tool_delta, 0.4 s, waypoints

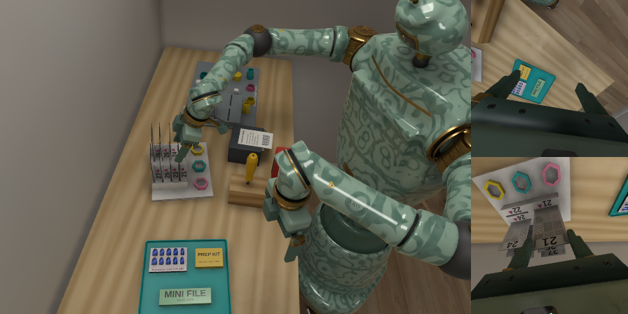R -105 793 762, -36 93 -1, 15 5 -99, 68. L 147 678 423, 0 100 0, 30 0 -95, 110. Base. Camera 955, 6 73 68, 100 -8 0

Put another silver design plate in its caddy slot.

R508495517494500502490 L500500500500500500500 B500500500
